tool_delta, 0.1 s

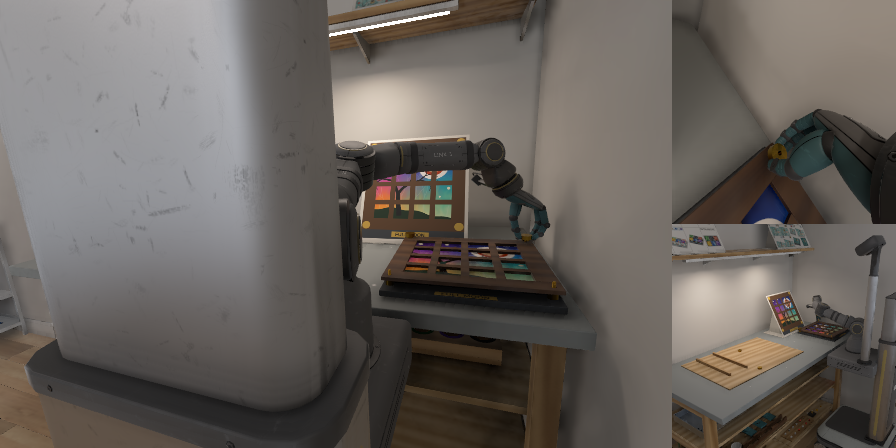R 432 221 756, -2 100 1, 100 2 -10, 18, tips 12 25 104, 18 56 105, 4 55 105. Base. Camera 273, -1 22 98, 100 6 0

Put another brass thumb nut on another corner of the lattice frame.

R500501500499500514485t502516495i499491497m500495498 B500500500
